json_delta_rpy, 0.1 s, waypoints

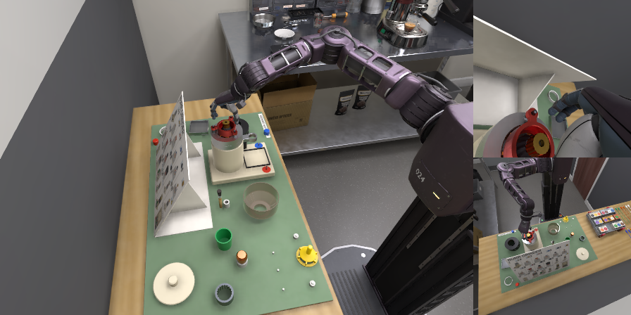R 557 -408 1058, -1 -2 -100, 81 -58 0, 67, tips 12 0 104, 20 79 105, 5 79 105, -9 34 55, -18 33 50. Base. Camera 635 340 1665, -10 -68 -73, -99 17 -2

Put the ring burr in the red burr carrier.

{"arm": {"position": {"x": 1.3, "y": 6.6, "z": 14.4}, "rotation": {"roll": 0.0, "pitch": -0.3, "yaw": -0.3}, "grip": 0.72, "thumb": {"thumb_x": 0.0, "thumb_y": 8.2, "thumb_z": 0.5}, "index": {"index_x": -1.1, "index_y": -3.7, "index_z": 0.5}, "middle": {"middle_x": 0.0, "middle_y": -3.6, "middle_z": 0.0}, "ring": {"ring_x": -0.1, "ring_y": -0.1, "ring_z": -0.6}, "little": {"little_x": 0.1, "little_y": 0.1, "little_z": -1.3}}, "base": {"forward": -0.1, "left": 0.3, "turn_left": 0.0}}
